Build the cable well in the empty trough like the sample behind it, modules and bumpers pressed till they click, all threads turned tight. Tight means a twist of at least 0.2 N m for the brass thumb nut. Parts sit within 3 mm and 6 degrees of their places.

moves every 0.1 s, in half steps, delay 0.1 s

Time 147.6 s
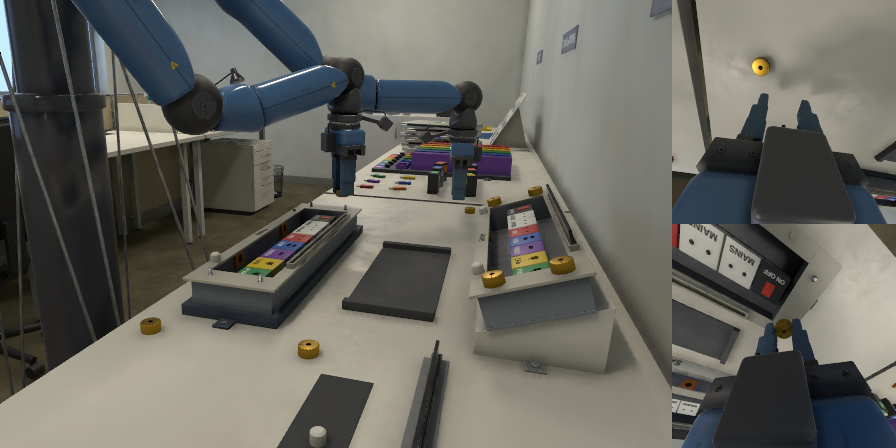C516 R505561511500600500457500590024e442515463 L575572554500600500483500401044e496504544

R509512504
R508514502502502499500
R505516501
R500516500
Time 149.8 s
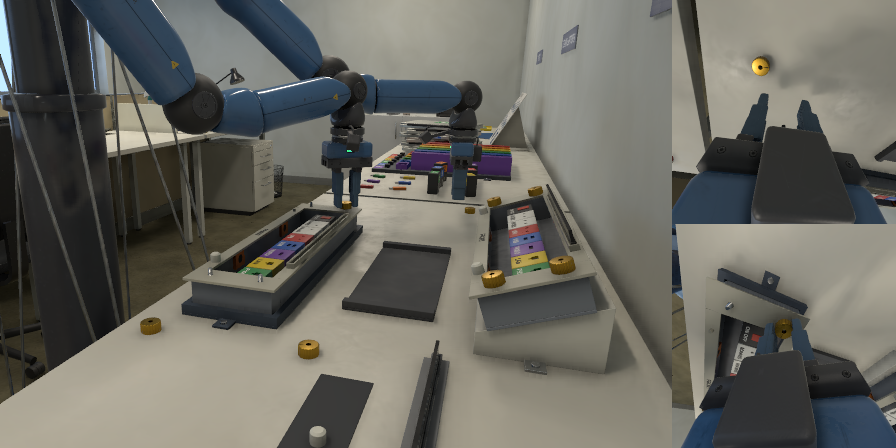C516 R506568511500600500598500519024e443514463 L575572554500600500483500401044e496504544

R500502504500610500500
R502502503500610500500
R502502503502610499500
R502502503502610499500
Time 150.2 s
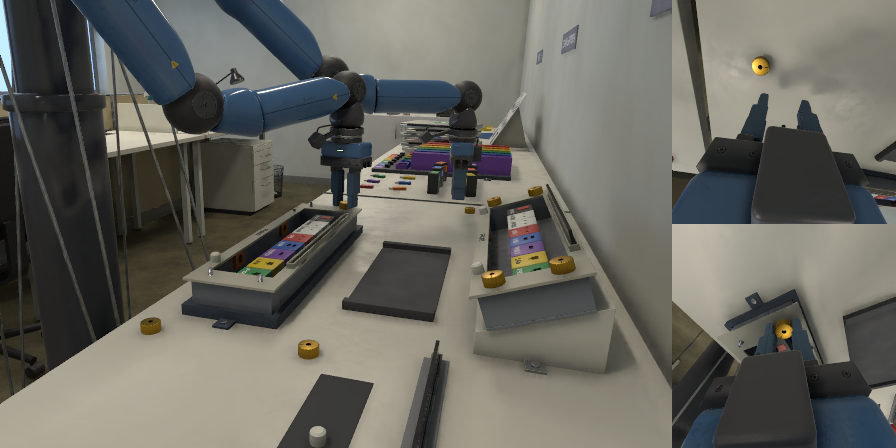C516 R506568511500600500580500440024e443514463 L575572554500600500483500401044e496504544

R504502502500612500500
R504502502500612500500
R503502501502610499500
R503502501502610499500
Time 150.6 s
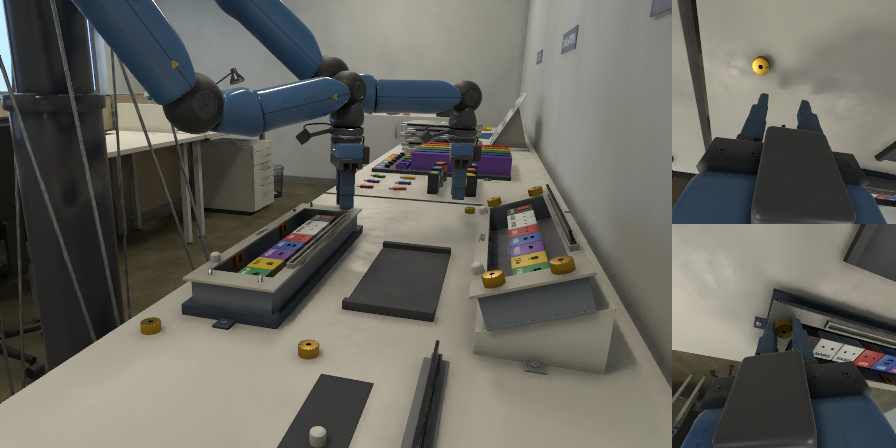C516 R506568511500600500519500402024e443514463 L574572554500600500483500401044e496504544

R503502501500606500510
R504502500500586500509
R503502498500560500500
R502502499500532500500
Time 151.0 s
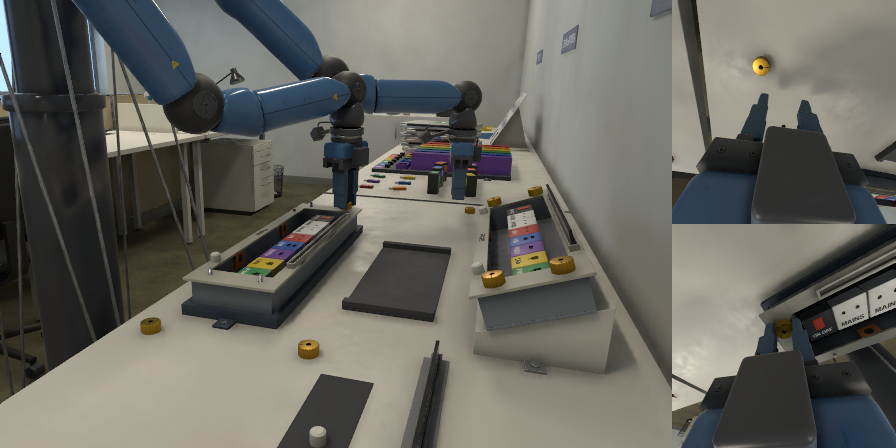C516 R506568512500600500443500418024e443514463 L575572554500600500483500401044e496504544

hold
R498500501500502500500
hold
hold
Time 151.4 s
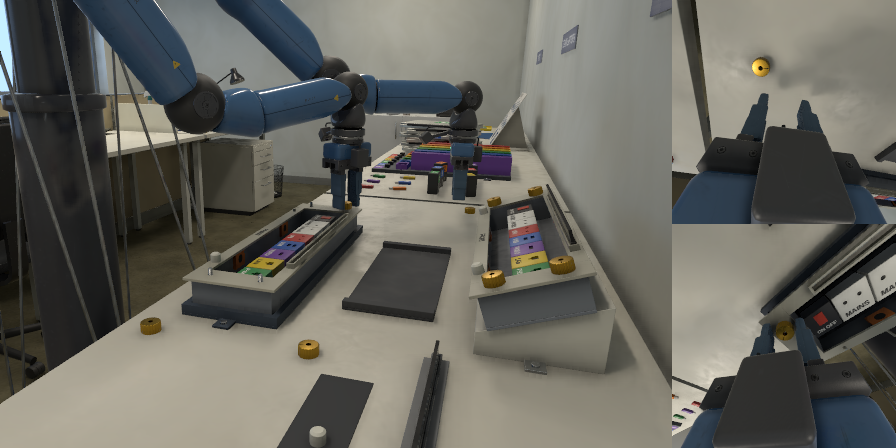C516 R506568512500600500427500432033e443514463 L575572554500600500483500401044e496504544

hold
hold
R500488500500470500511
R500476496500440500500
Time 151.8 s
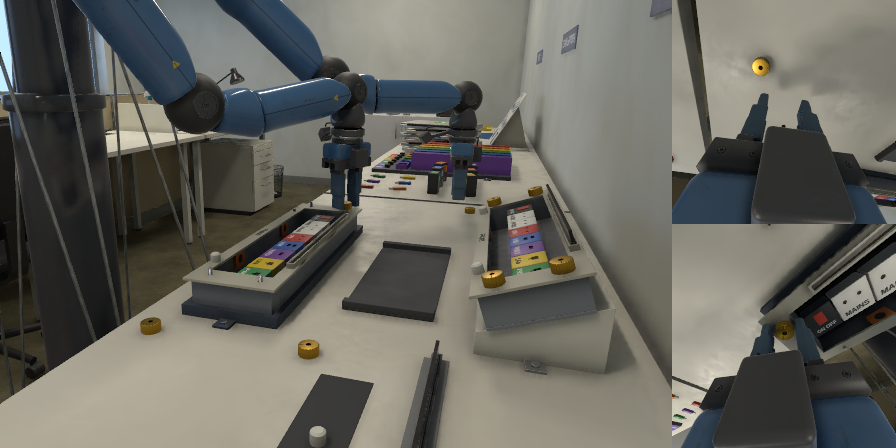C516 R506568512499600500429500429033e443514463 L575572554500600500483500401044e496504544

R496468474502432499500
R494470448500432500500
R492484416500432500500
R489500392500432500500
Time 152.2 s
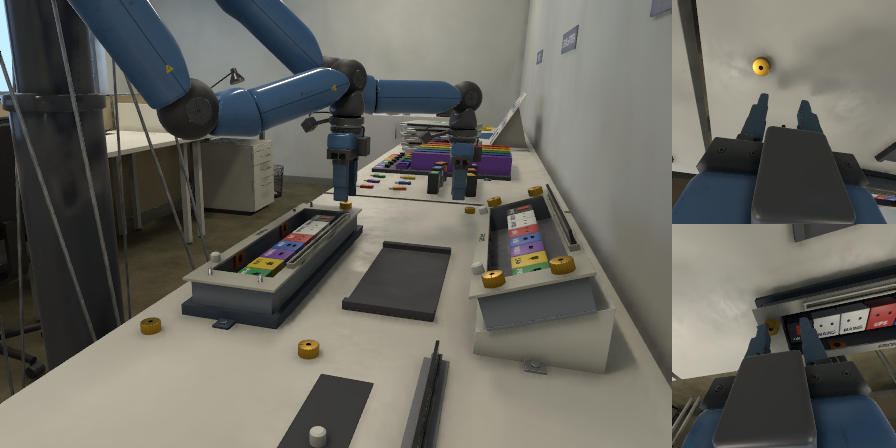C516 R505562504500600501474500403044e441516460 L575572554500600500483500401044e496504544

R487506382500430500500
R488506379499430498500
R486506380497432499500
R487506382498432501500
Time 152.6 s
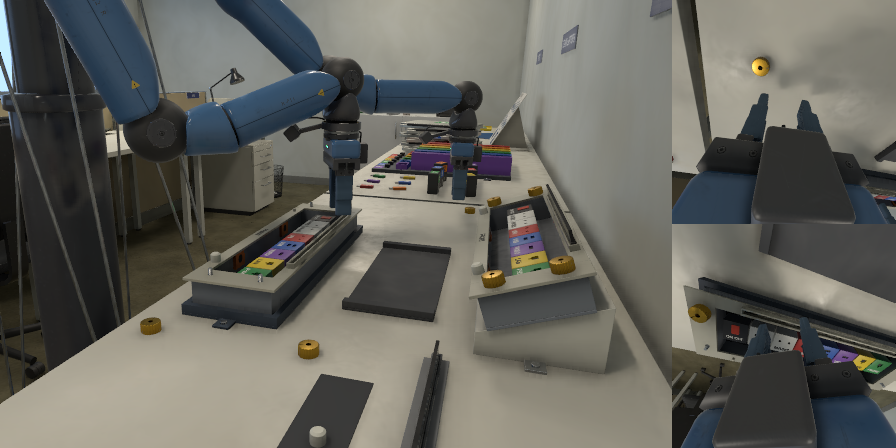C516 R503563477500600501527501404044e433524447 L575572554500600500483500401044e496504544

R489506381498430501500
R488506379499430498500
R488506379499432498500
R488508379498432501500
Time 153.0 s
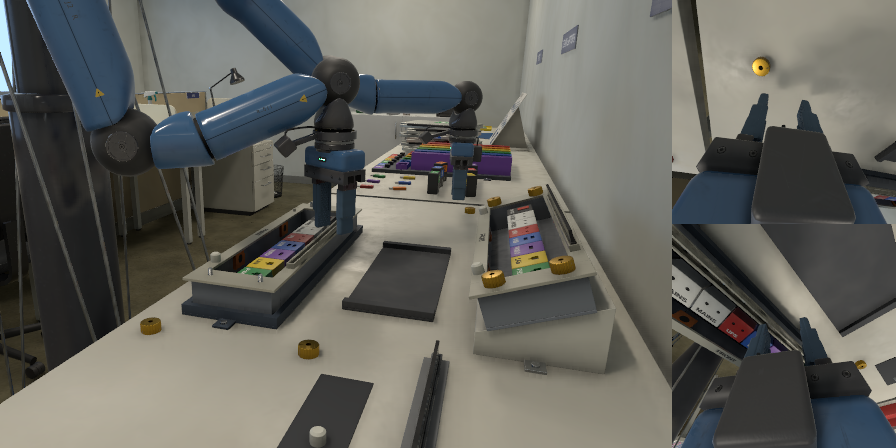C516 R500564454500600501567501426044e425527437 L575572554500600500483500401044e496504544

R488506379498432501500
R488506379497430499500
R488510379499430498500
R489512381499432498500
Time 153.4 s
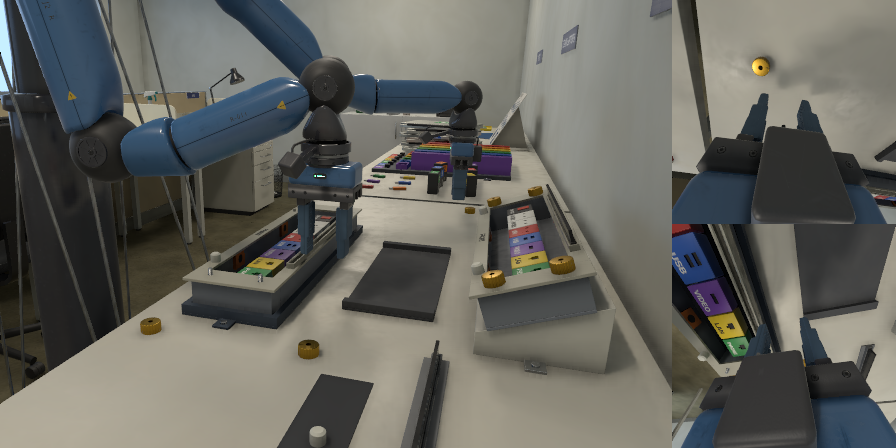C516 R497566424500600501597500477044e420528431 L575572554500600500483500401044e496504544

R489516381497432499500
R489520385497430499500
R490520398497430499500
R493518415497434499500
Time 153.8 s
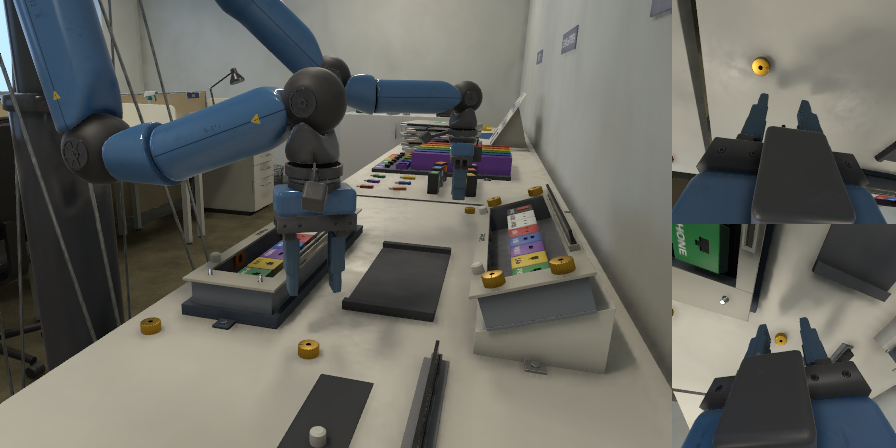C516 R494569399500600501595500530044e420528425 L575572554500600500483500401044e496504544

R495514442498446501500
R498508466500462500500
R500502484499480498500
hold
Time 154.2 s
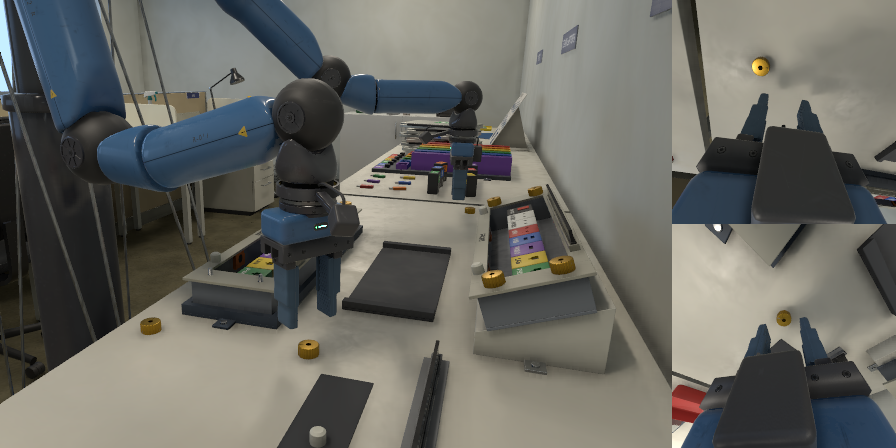C516 R493572388500600501579499562044e422527422 L575572554500600500483500401044e496504544

hold
hold
R499510498
R501522497
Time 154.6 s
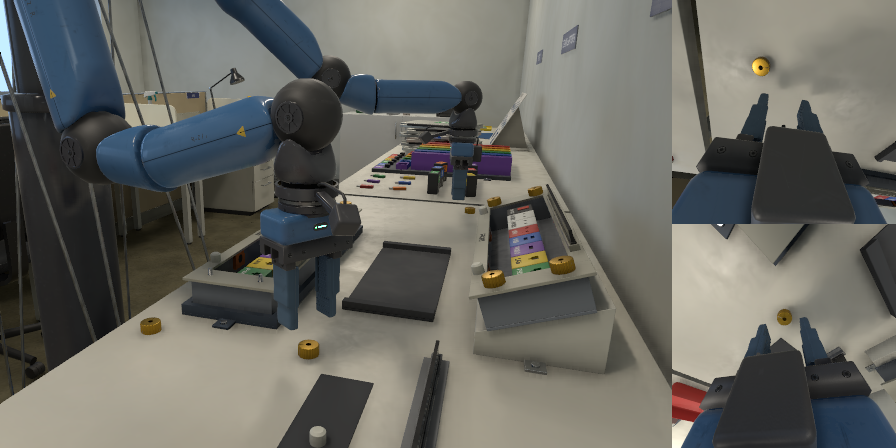C516 R493572387500600500578500562044e422527422 L575572554500600500483500401044e496504544

R502536496
R502544496500500500490
R499538498
R500524500
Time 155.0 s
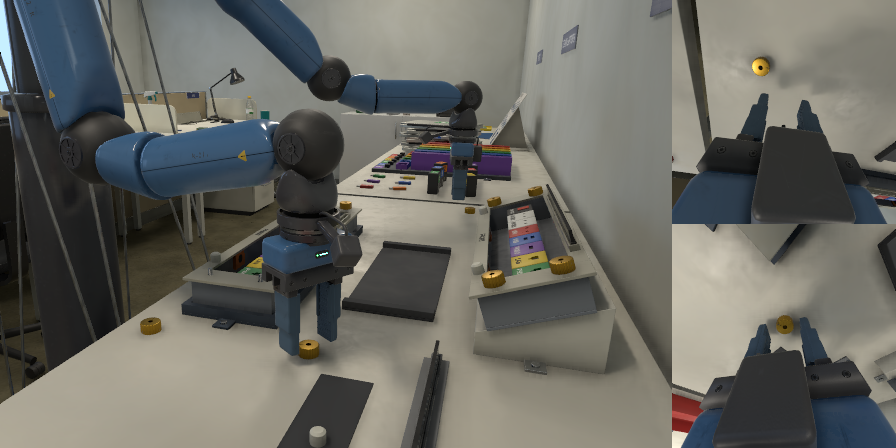C516 R493581387500600501578500562044e422527422 L575572554500600500483500401044e496504544

R500512500
hold
hold
R500498500500500500485
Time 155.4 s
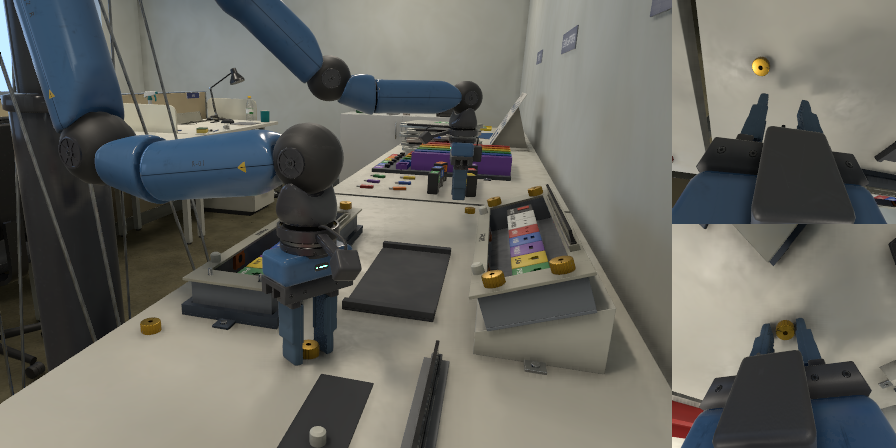C516 R493583387500600500578500562034e422528422 L575572554500600500483500401044e496504544

hold
hold
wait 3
R500488500500492500500
R500474500500484500500
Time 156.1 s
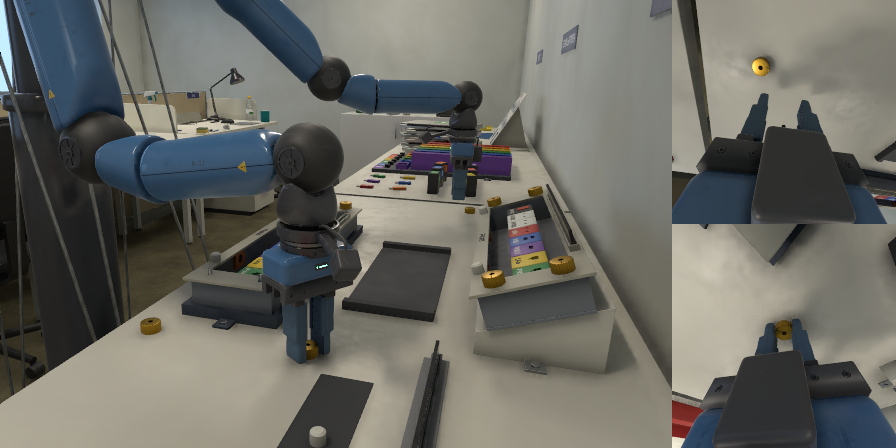C516 R493583387500600500578500562024e422528422 L575572554500600500483500401044e496504544

R500456500500482500500
R496438505500480500500
R479436527500480500500
R459448553500482500500
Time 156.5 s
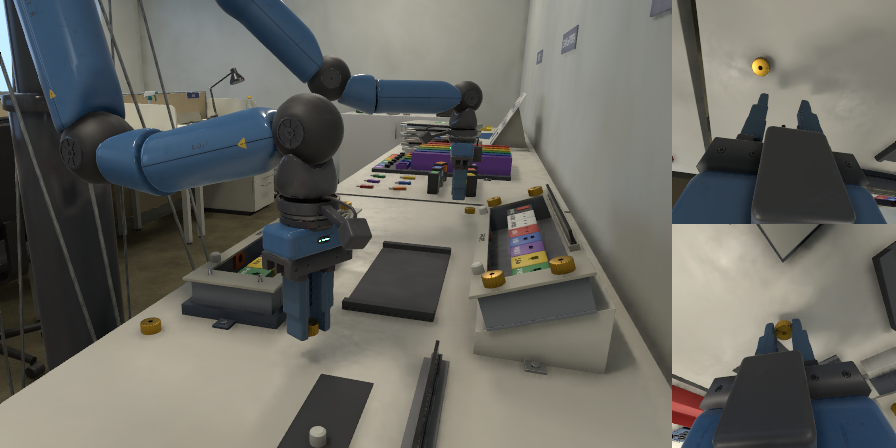C516 R493574387500600500569500573024e422527422 L575572554500600500483500401044e496504544

R446462573500482500500
R439472581500480500500
R447482574499480498500
R457486561500482496500
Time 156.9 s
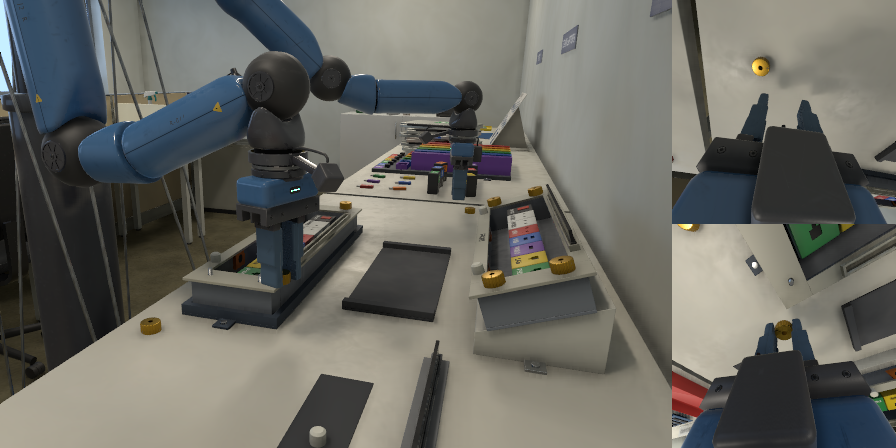C516 R483564401501600499557500582024e411530428 L575572554500600500483500401044e496504544

R471492541501484497500
R481496523502488499500
R490498511
hold
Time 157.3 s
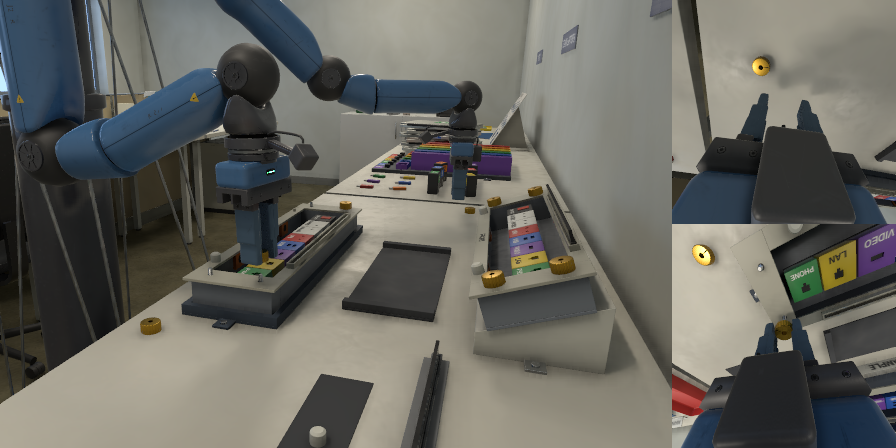C516 R476562411503600499548499588024e401530432 L575572554500600500483500401044e496504544

hold
hold
hold
R505506497498500501500
R508514498499500503500
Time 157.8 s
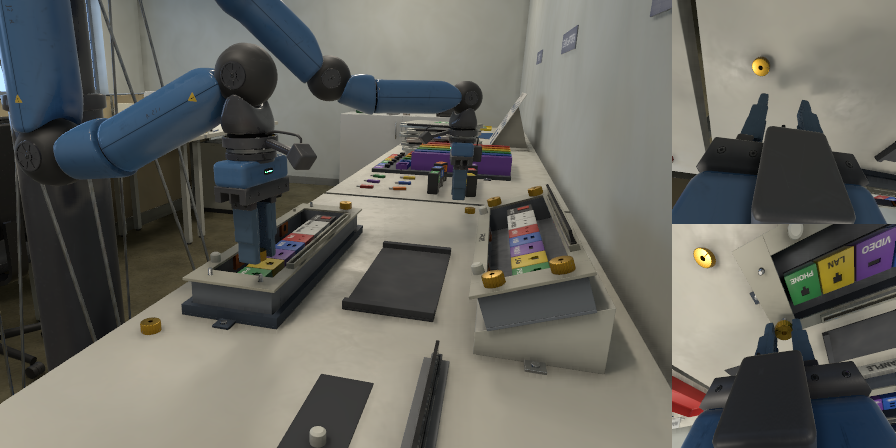C516 R475562411503600500547499588024e401530432 L575572554500600500483500401044e496504544

R506516499500500504500
R503516498500500504500
R502514499
R500514500
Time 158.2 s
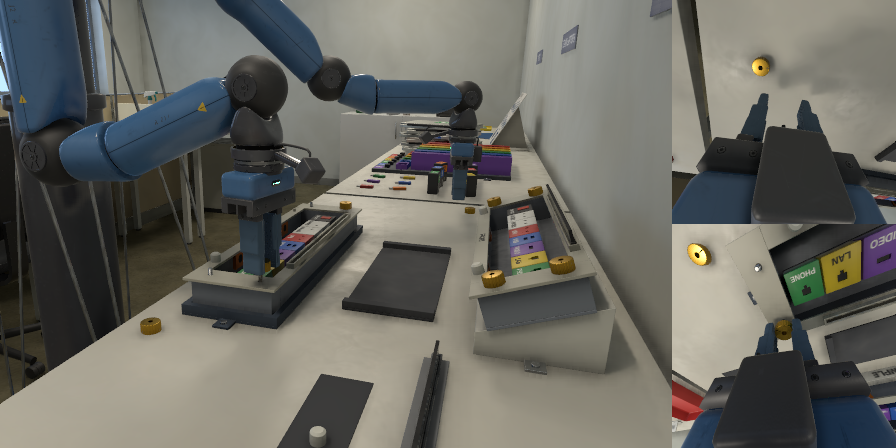C516 R477566411500600500547500588024e403530431 L575572554500600500483500401044e496504544

R497514499
R497514499
hold
hold
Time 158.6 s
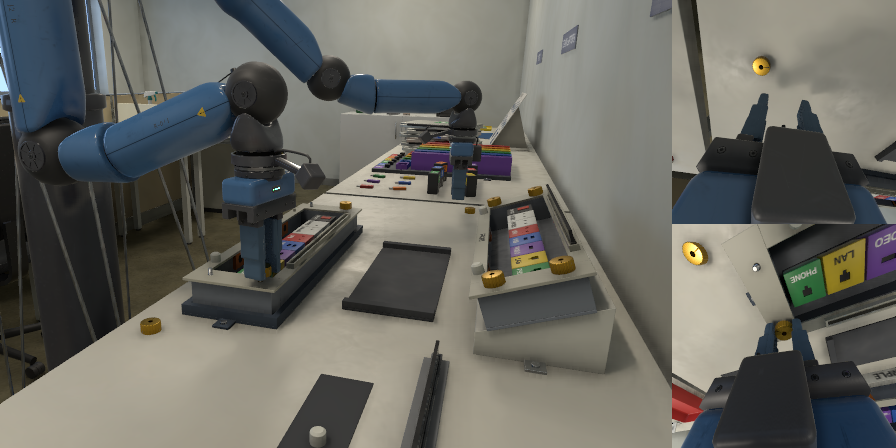C516 R477567411501600499547500588024e402530431 L575572554500600500483500401044e496503544

hold
R497506499
R497500499
hold
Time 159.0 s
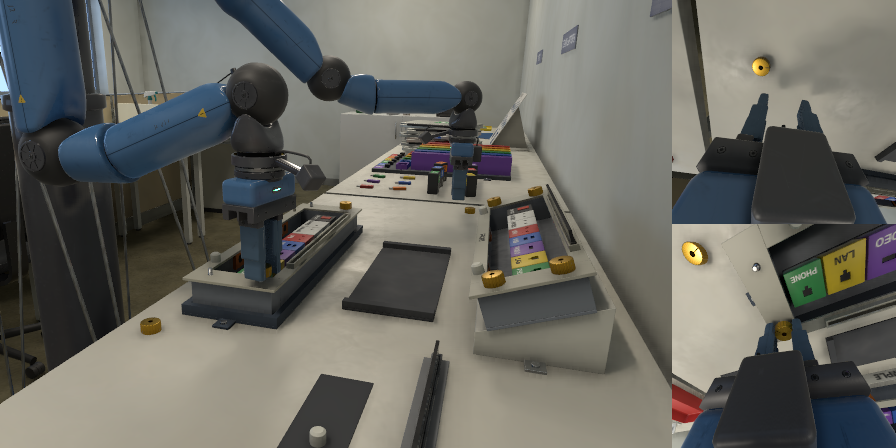C516 R477568411501600499547500588024e402530432 L575572554500600500483500401044e496504544

hold
R500500500
hold
R501498502
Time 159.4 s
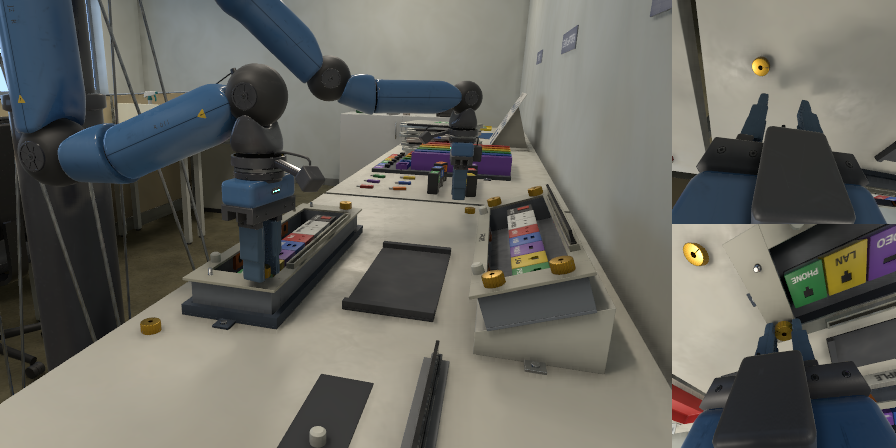C516 R477568411500600499547500588024e402530432 L575572554500600500483500401044e496504544

hold
R499498503
hold
R497500499
hold
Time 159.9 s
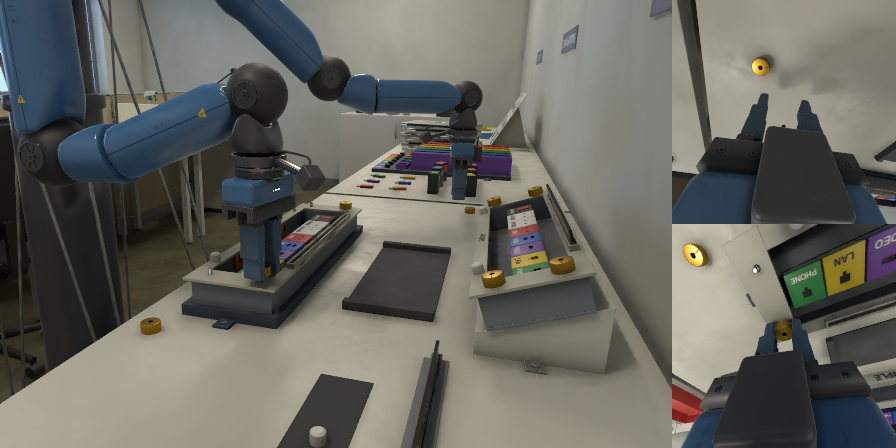C516 R477568411500600499547500588024e402530432 L575572554500600500483500401044e496504544

R499500498
R501500497
R502504499
R501508502
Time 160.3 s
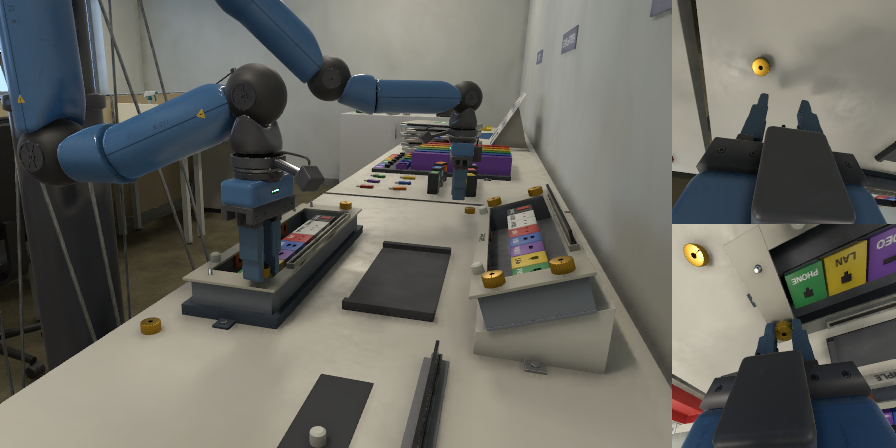C516 R476568411500600499547500588024e402530432 L575572554500600500483500401044e496504544

hold
hold
hold
R500500500500548500500
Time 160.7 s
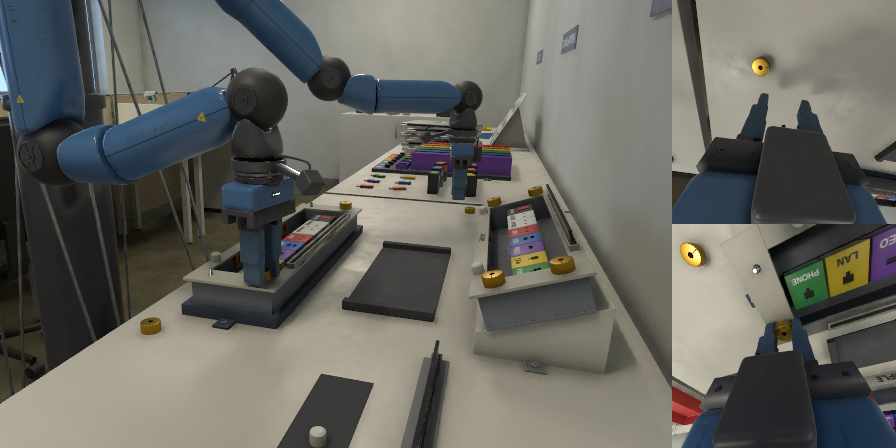C516 R477569411500600499547500588024e402530432 L575572554500600500483500401044e496504544

R498500501500596500500
R498500501502612499500
R499500503502612499500
R499500503500612500500
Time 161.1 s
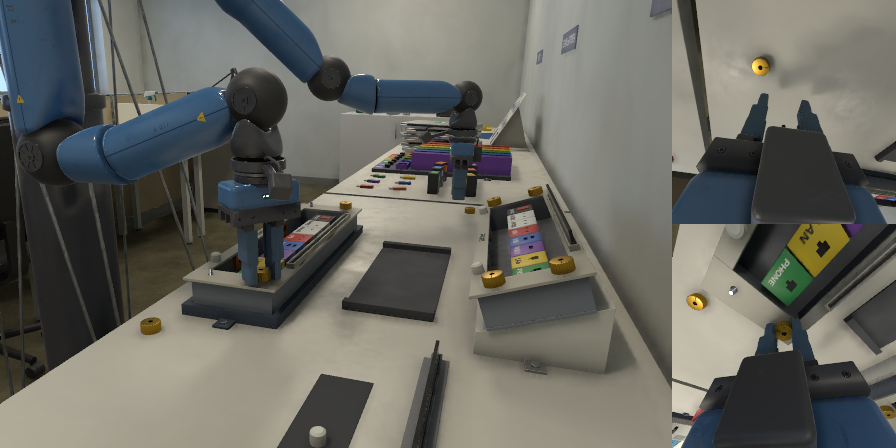C516 R476569410500600499582500557024e402530432 L575572554500600500483500401044e496504544

R499500503500614500500
R501500502502614499500
R502500503502612499500
R502500503500612500500
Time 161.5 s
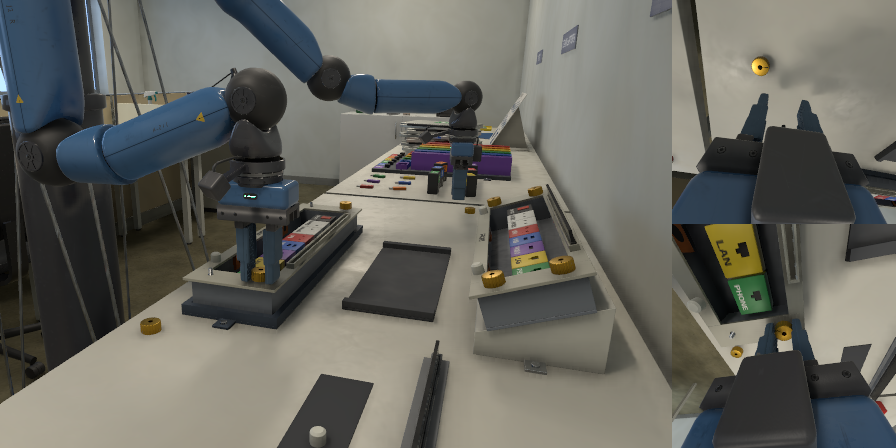C516 R476569410500600500593500464024e402530432 L575572554500600500483500401044e496504544

R502500503500612500500
R503500501499614498500
R503500501499614498500
R503500501499614498500
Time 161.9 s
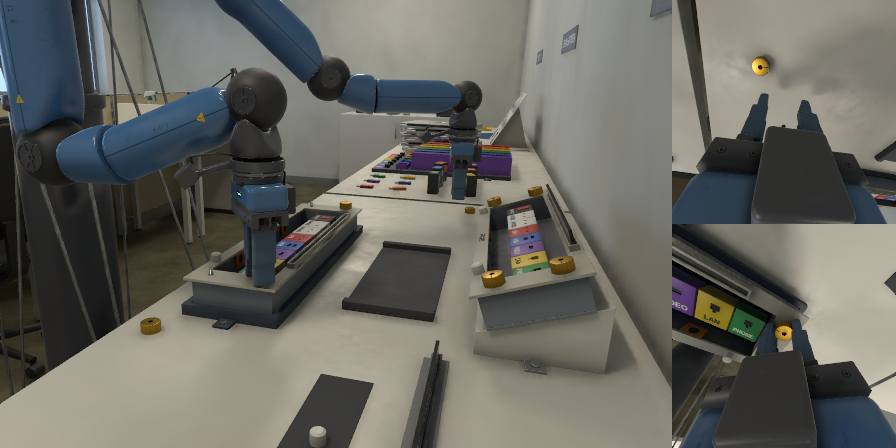C516 R476569411499600500533500406024e402530432 L575572554500600500483500401044e496504544

R503500501499612498500
R504500500499612498500
R503500498499614498500
R503500498499614498500
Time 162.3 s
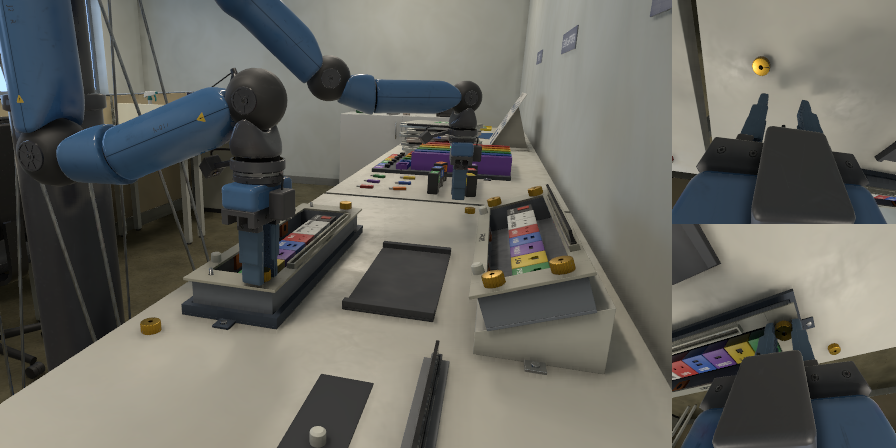C516 R476569411499600500449500414024e402530432 L575572554500600500483500401044e496504544

R501500497499612498500
R501500497499612498500
R501500497500614500500
R501500497500614500500
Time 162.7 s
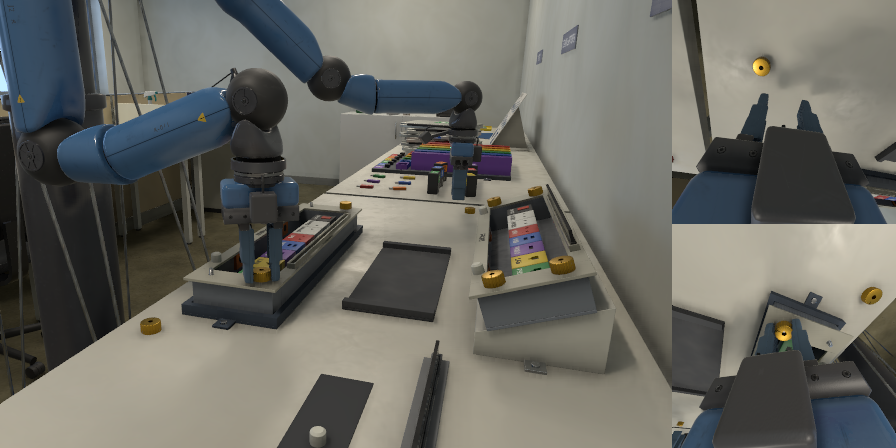C516 R476569411500600500401500483024e402530432 L575572554500600500483500401044e496504544

R500500496499614498500
R498500497499614498500
R498500497500614500500
R498500497500614500500
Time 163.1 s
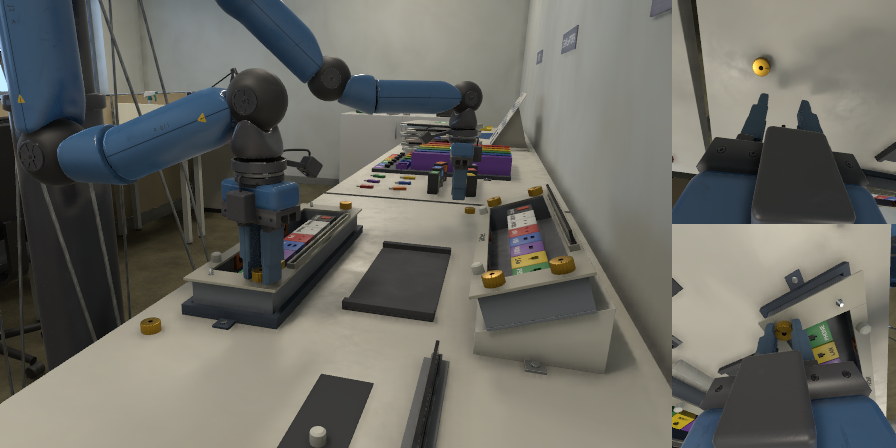C516 R477569411500600500424500565024e402530432 L575572554500600500483500401044e496504544

R496500498498608501510
R496500498498586501509
R497500499500560500500
R497500499500532500500
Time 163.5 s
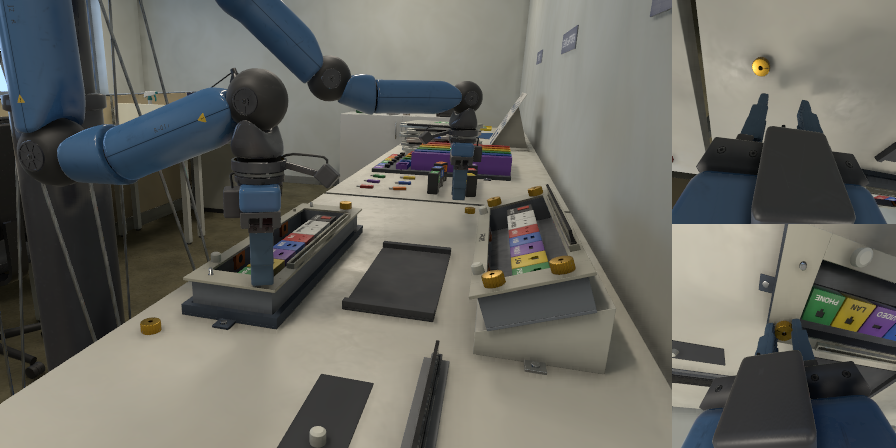C516 R477569411500600500492500600024e402530432 L575572554500600500483500401044e496504544

hold
hold
hold
R500498500500500500500
hold
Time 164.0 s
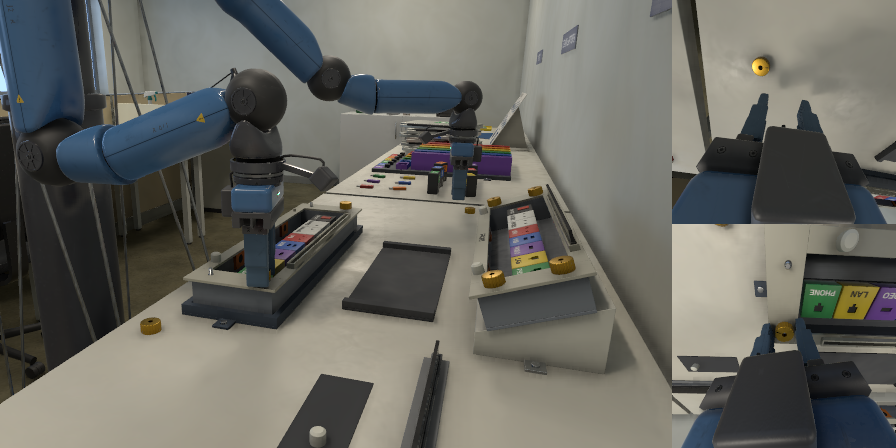C516 R476569411500600500506500600033e401530432 L575572554500600500483500401044e496504544

hold
hold
R500486500500480500493
R502474496500460500500
R518470475498454497500
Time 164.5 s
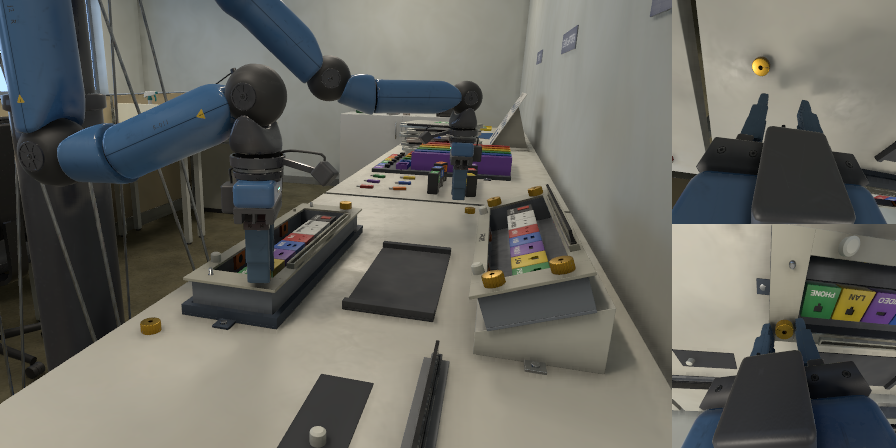C516 R476567411500600500496500600033e402530432 L575572554500600500483500401044e496504544

R535472449497454495500
R554490423500454500500
R566508404501454506500
R571514397500454504500
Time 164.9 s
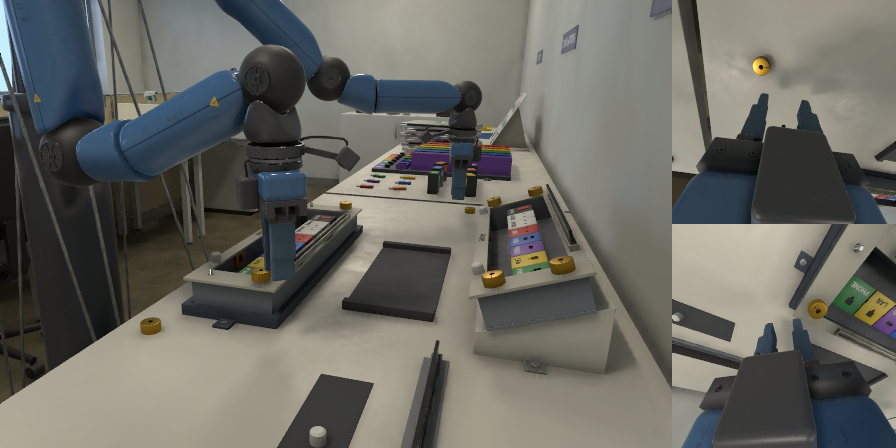C516 R484563400502600500465501594026e412530428 L575572554500600500483500401044e496504544

R573516393498454501500
R571516394497454499500
R572514396499454498500
R572514396499454498500
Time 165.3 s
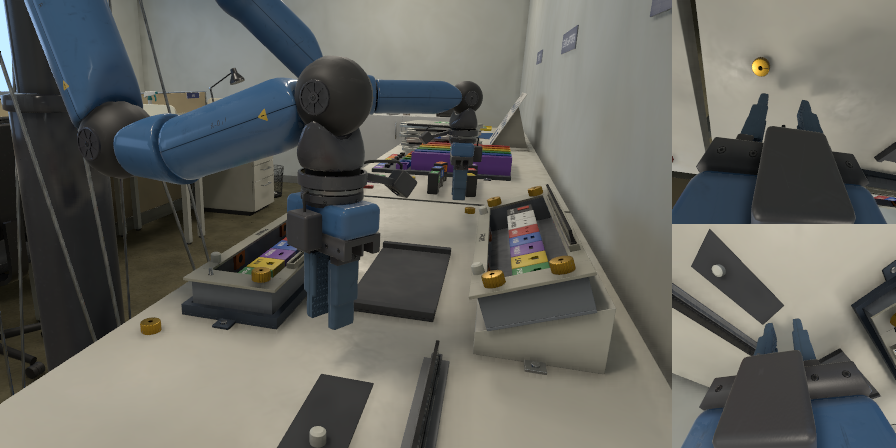C516 R502567374500600500431500573026e431524415 L575572554500600500483500401044e496504544

R571514397499454498500
R564514408499454498500
R556510422499454498500
R538506447497464499500
